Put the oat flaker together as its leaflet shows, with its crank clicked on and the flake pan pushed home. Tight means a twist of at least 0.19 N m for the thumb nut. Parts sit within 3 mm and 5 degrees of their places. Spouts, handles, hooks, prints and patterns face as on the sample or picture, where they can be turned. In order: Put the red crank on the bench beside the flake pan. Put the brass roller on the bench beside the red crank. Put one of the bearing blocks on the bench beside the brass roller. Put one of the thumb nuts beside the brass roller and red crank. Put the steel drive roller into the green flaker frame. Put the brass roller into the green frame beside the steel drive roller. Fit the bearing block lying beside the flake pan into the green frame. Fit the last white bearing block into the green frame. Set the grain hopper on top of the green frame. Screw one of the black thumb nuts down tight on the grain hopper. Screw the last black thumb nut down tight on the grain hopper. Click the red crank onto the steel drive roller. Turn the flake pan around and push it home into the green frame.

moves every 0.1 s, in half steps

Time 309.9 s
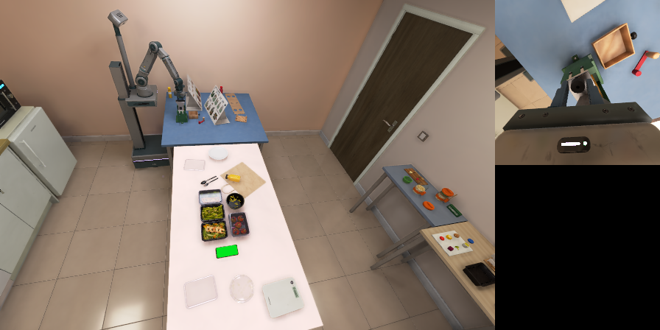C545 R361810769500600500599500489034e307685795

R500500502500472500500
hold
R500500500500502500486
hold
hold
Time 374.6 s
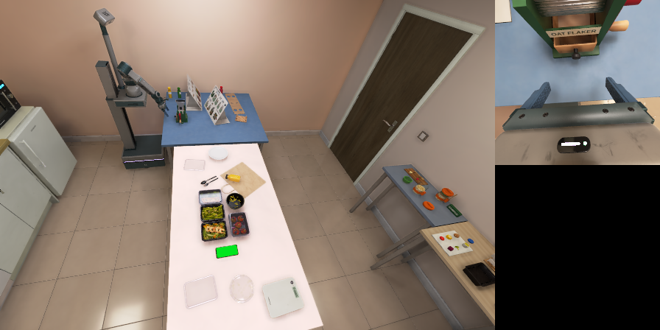C545 R330833747540591508521499402109e263709713

hold
hold
hold
hold
hold
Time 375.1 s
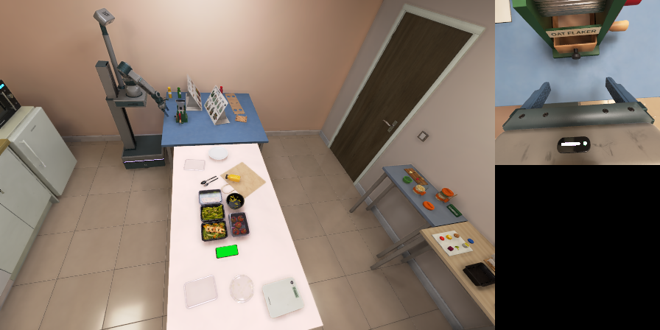C545 R330833747540591508521499402109e263709713

done
